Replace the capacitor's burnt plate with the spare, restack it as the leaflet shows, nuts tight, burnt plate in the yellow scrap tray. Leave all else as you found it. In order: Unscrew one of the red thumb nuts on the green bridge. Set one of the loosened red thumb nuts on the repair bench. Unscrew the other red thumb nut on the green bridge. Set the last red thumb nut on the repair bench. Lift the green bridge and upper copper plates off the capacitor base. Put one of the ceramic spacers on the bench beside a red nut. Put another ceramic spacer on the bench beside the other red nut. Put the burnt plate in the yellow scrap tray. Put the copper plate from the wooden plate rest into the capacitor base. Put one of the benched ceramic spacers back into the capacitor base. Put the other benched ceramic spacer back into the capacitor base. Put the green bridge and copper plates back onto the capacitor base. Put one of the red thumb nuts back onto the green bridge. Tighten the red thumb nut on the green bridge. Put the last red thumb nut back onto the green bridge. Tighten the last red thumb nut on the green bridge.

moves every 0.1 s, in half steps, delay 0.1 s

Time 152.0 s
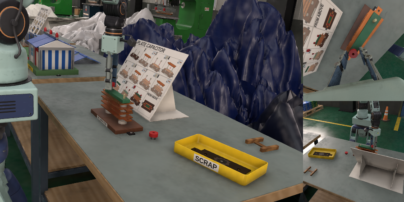C518 R465585564500600500496500400043e438456505

R500500500500406500500
R500500500500444500500
R498500500500480500500
hold
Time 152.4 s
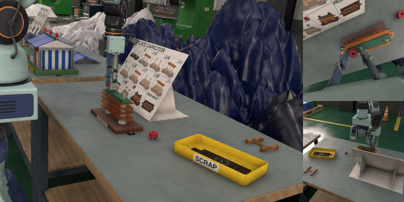C518 R465585564500600500540500408043e442456503

hold
R500500500500500500460
R500500500500500500460
R500500500500500500460
R500500500500502500464
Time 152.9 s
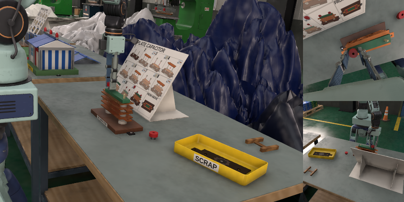C518 R465585564500600500540500408030e442456503

hold
R500500500500500500500
R500500500500506500500
R500500500500540500500
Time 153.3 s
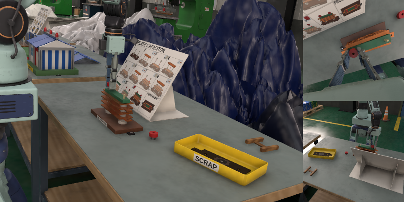C518 R465585564500600500538500408029e442456503

R502500500500576500500
R502500500500598502500
R502500500500606502500e467496518
R501500498500610500500
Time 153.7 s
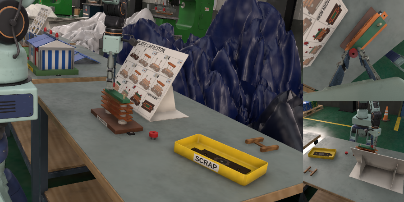C518 R465585565499600501473500404029e437456506

R501500498500612500500
R501500498500612500500
R501500498498610500500
R500500498498610500500
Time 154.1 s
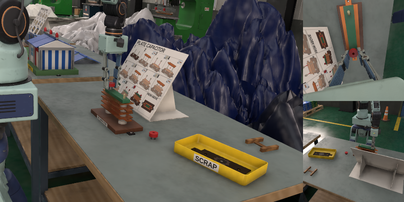C518 R465585565500600501411500455029e430456510

R500500498500612500500
R500500498500614502500e466506521
R500500498500614502500
R500500498500612502500
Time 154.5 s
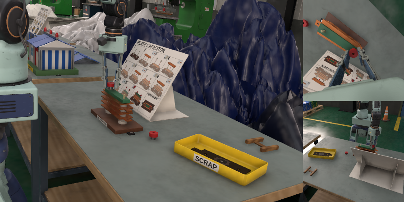C518 R465585565500600501407500537029e423457514

R500500498500612502500
R500500498500612502500
R498500499500612502500
R498500499500610502500e468512520
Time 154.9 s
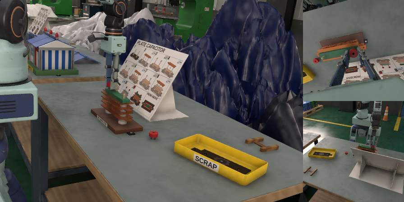C518 R465585565500600500465500593029e417459517

R498500499502612501500
R498500499502612501500
R498500499500612500500
R498500499500610500500e462520522
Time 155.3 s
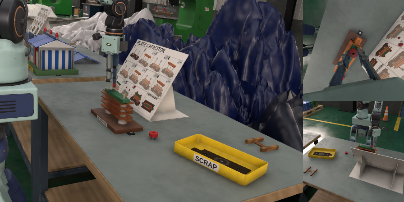C518 R465585564500600500546500589029e410462522

R498500500500612500500
R498500500500610500500
R498502500500610500500
R498502500500602500500
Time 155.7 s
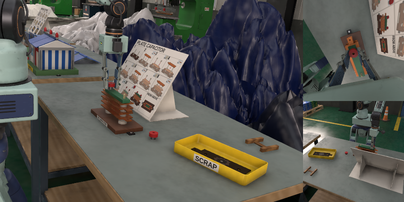C518 R465585564500600500597500525029e403466526

R498500500500590500500e472524519
R498500500500554500500
R500500500500520500500
hold
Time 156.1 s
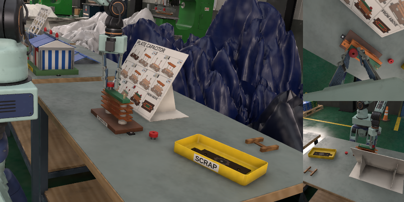C518 R465585564500600500598500482029e399470529

hold
R500500500500500500514
hold
hold
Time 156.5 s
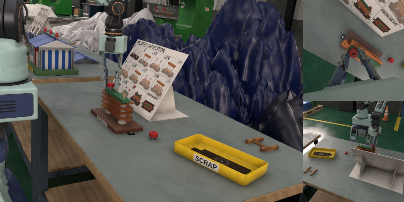C518 R465585564500600500598500482042e399470529

hold
R500500500500492500500
R500500500500460500500
R500500500500424500500
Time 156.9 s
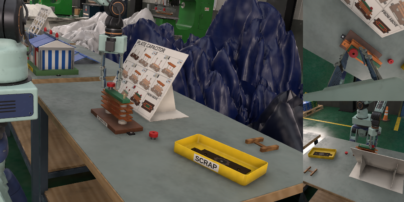C518 R465585564500600500600500494043e400469528

R500500500500400500500
R500500500500394500500e529480483
R500500500500390500500
R500500500500390500500
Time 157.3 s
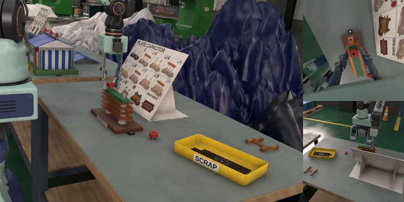C518 R465585564500600500575500566043e406464524

R500498500500388500500
R500498500500386500500
R500500500500390498500e527486483
R500500500500390498500
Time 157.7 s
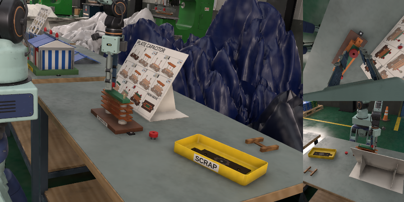C518 R465585564500600500501500600043e413460520

R500500500500390500500
R502500500500390500500
R502500500500390500500
R500498500500390500500e527492483
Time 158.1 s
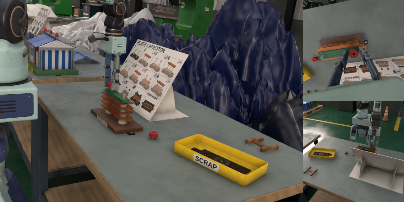C518 R465585564500600500427500568043e421457515

R500500500500390500500
R498500500500388500500
R500500500500386498500
R500500500500390498500
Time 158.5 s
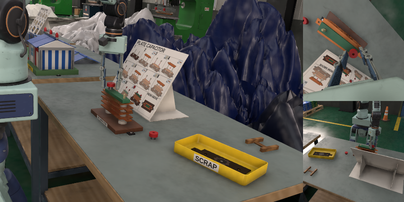C518 R465585564500600500400500491043e427456511

R500500500500390500500
R500500500500390500500
R500500500500390500500e525500486
R500500500500390500500
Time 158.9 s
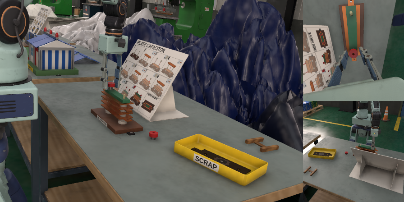C518 R465585564500600500440500420043e434455508

R500500500500390498500
R500500498500390498500
R500500500500396500500
R500500500500410500500
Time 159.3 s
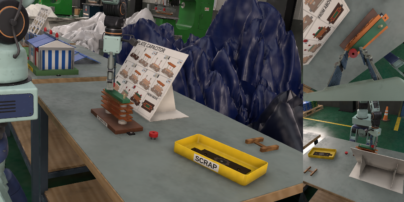C518 R465585564500600500516500401043e440456504

R500500500500446500500
R498500500500482500500
hold
R500500500500500500500
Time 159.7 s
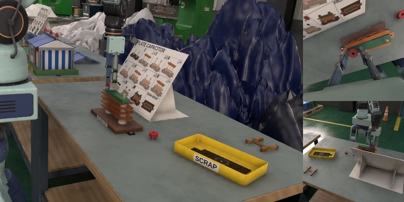C518 R465585564500600500540500408043e442456503

R500500500500500500460
R500500500500500500460
R500500500500500500460
R500500500500500500468
hold
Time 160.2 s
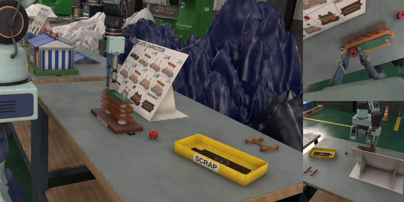C518 R465585564500600500540500408030e442456503

hold
R502500500500508500500
R502500500500540500500
R500500500500576500500e475496514
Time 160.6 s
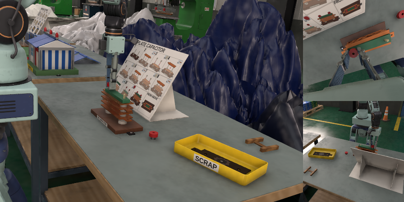C518 R465585564500600500535500406030e441456503

R500500500500598502500
R502500500500608502500
R501500498500610500500
R501500498500610500500
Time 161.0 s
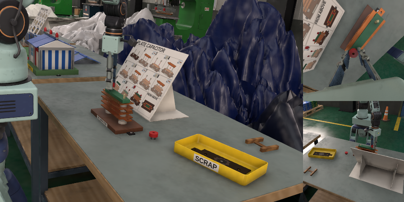C518 R465585565499600500463500407030e435456507

R501500498500612500500e463500519
R501500498500612500500
R500502498500612500500
R500502498500610500500
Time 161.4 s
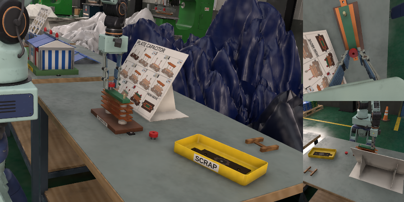C518 R465585565500600501406500465030e428456511

R500502498500612502500
R499502496500610502500
R499502496500614502500e466508523
R499502496499614502500
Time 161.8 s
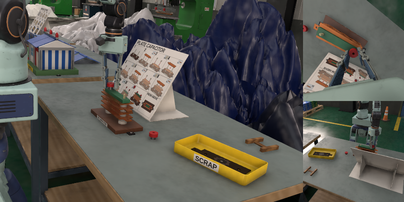C518 R465585565500600501412500547030e421457515

R499502496500610502500
R499502496500610502500
R498502499500610502500
R498502499500612502500e466516521
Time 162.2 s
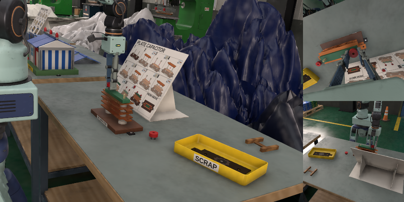C518 R465585565500600500475500597030e415459519

R498502499500612502500
R498502499502612501500
R498502499502612501500
R498502499500608500500e466520521
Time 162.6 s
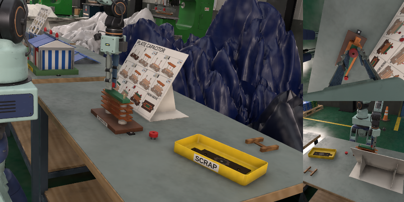C518 R465585564500600500555500584030e408463523

R498502499500612500500
R498502499500610500500
R498502500500604500500e466528521
R498502500500590500500
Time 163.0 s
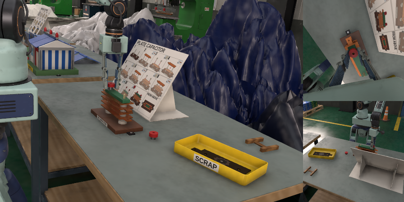C518 R465585564500600500599500516030e401468527

R500502500500556500500
hold
R500502500500502500500
hold
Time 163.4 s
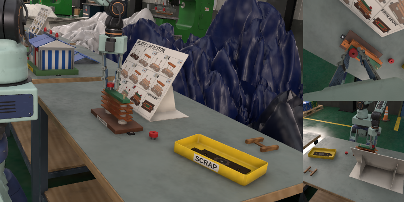C518 R465585564500600500598500482030e399470528

R500502500500500500513
hold
hold
hold
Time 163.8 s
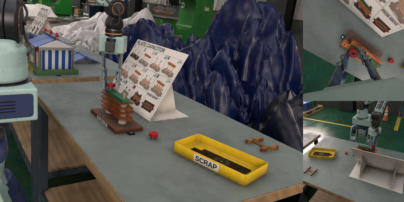C518 R465586564500600500598500482043e399470529

R500500500500494500500
R500500500500460500500
R500498500500424500500
R500498500500402500500
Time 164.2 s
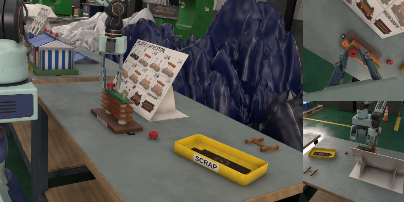C518 R465586564500600500600500502043e402468527

R500500500500392500500e527478483
R500500500500388500500
R500500500500388498500
R500498500500386500500
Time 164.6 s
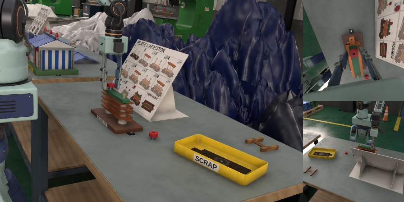C518 R465586564500600500568500574043e408463523

R500498500500390500500
R502500501500390500500
R500500500500390500500e527488483
R500500500500390500500
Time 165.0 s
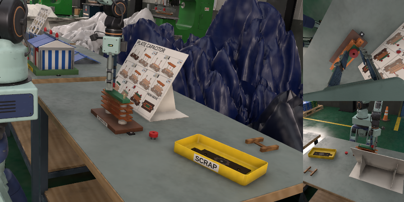C518 R465586564500600500491500600043e415459519

R500500500500388498500
R500500500500390498500
R500498500500388500500
R500500500500390500500
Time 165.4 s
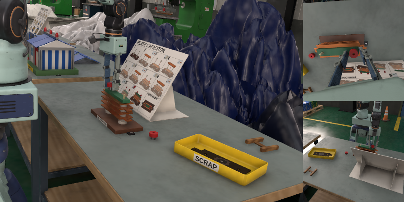C518 R465586564500600500421500561043e422457514

R500500500500388500500
R500500500500388500500e527496485
R500498500500388500500
R500500500500388498500
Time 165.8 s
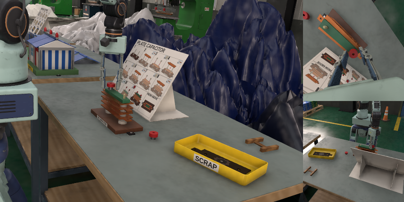C518 R465585564500600500402500481043e429456511

R500500500500390498500
R500500500500388500500
R500500500500388500500
R500500500500390500500
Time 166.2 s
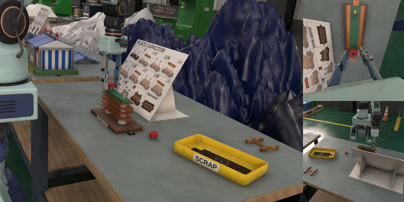C518 R465585564500600500448500414043e436456507

R500500500500392500500e525502486
R500500500500396500500
R498500500500410498500
R500500500500444498500
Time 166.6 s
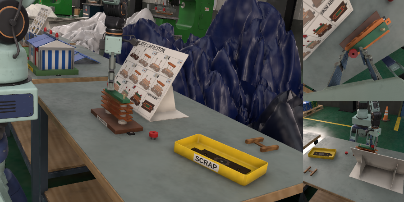C518 R465585564500600500525500403043e441456504

hold
hold
hold
R500500500500500502460
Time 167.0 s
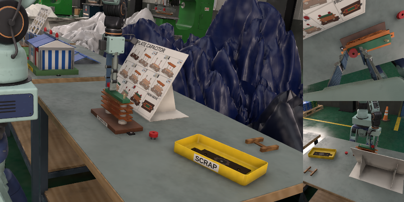C518 R465585564500600500540500408043e442456503

R500500500500500502460
R502500500500500500460
R500500500500500500463
hold
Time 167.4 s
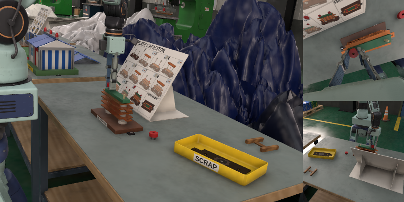C518 R465585564499600500540500408030e442456503

hold
R500500500500522500500
R500500500500560500500
R500500500500588500500
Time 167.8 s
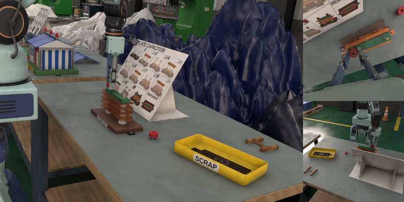C518 R465585564500600500521500402030e441456504

R500500498500604500500
R500500498500610500500
R500500498500610500500e466498521
R500500498500614502500
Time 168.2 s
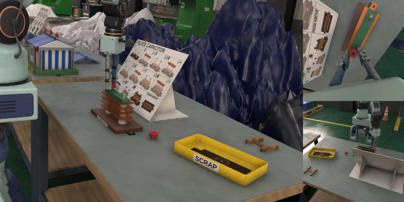C518 R465585565500600500445500417030e434456508

R500500498500614502500
R500500498500612500500
R500500498500610500500
R500500498500612500500e464506521
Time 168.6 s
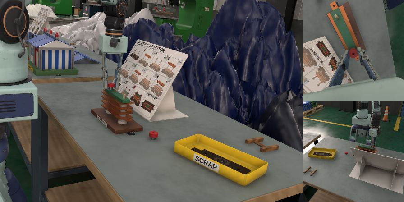C518 R465585565500600501401500485029e428456511

R500500498500614502500
R500502498499612502500
R500502498499610502500
R500500498500610502500
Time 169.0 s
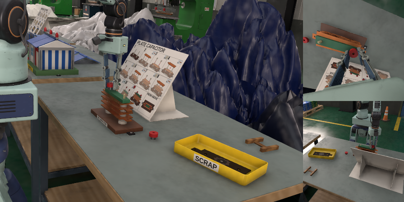C518 R465586565500600500423500564029e421457515

R500500498500610502500e466510521
R500500498500612502500
R498502499500612502500
R498502499500612502500
